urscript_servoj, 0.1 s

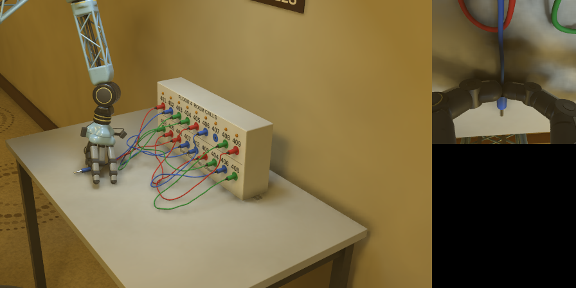R joints -29 55 -23 125 -137 -25 -126, 468 41 4, -27 -9 -96, 11 -99 6, 0, tips 0 -15 156, 30 120 160, 0 8 159, -30 118 163. Torso joints 663. Base. Camera 137 -1589 888, 40 81 -43, 90 -43 3
servoj([-0.5011, 0.9650, -0.4025, 2.1833, -2.3884, -0.4426, -2.1998])
rq_move(255)
set_thumb([0.000, -0.015, 0.156])
set_index([0.030, 0.120, 0.160])
set_middle([0.000, 0.008, 0.159])
set_ring([-0.030, 0.118, 0.163])
set_torso([0.663])
set_base([0.000, 0.000, 0.0000])

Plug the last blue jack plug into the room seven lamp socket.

servoj([-0.5172, 0.9456, -0.4216, 2.1923, -2.4013, -0.4607, -2.1890])
set_thumb([0.000, -0.007, 0.153])
set_index([0.030, 0.112, 0.167])
set_middle([0.000, -0.004, 0.152])
set_ring([-0.030, 0.110, 0.169])
set_base([0.000, 0.000, -0.0001])
